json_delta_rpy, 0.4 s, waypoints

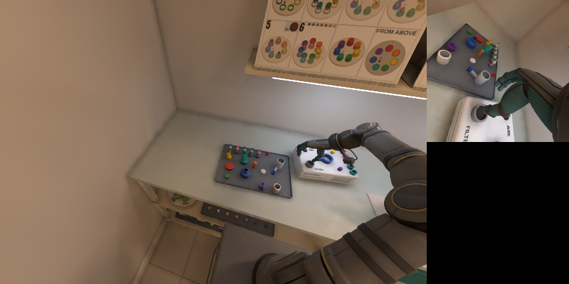R 512 -84 116, -1 -1 -100, 34 94 -1, 45, tips 13 10 105, 20 68 105, 6 68 106. Base. Head 17 49. Camera 14 181 662, 63 19 -75, 29 -96 0

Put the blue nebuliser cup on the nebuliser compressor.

{"arm": {"position": {"x": -3.3, "y": 87.2, "z": -29.6}, "rotation": {"roll": 0.6, "pitch": 0.1, "yaw": -0.1}, "grip": 0.58, "thumb": {"thumb_x": 0.1, "thumb_y": -1.3, "thumb_z": 0.0}, "index": {"index_x": 0.0, "index_y": 0.9, "index_z": 0.0}, "middle": {"middle_x": 0.0, "middle_y": 0.8, "middle_z": -0.1}}, "base": {"forward": 0.0, "left": 0.2, "turn_left": 0.0}}
